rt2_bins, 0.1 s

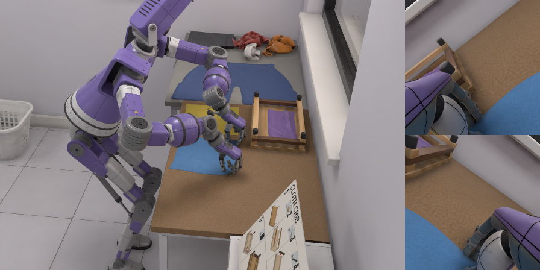R 488 -296 15, 0 0 -100, 100 -6 0, 16, tips 14 24 125, 24 56 126, 6 55 126, -10 40 66. L 498 -93 16, 0 0 -100, -100 5 0, 16, tips 15 -24 125, 24 -56 126, 7 -55 125, -10 -40 66. Base. Camera 502 -1955 1209, -7 84 -53, 99 10 3

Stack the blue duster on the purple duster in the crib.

0 128 128 128 128 128 128 228 128 128 128 128 126 128 128 127 128 128 128 128 128 128 128 128 128 128 229 128 128 128 128 130 128 128 129 128 128 128 128 128 128 128
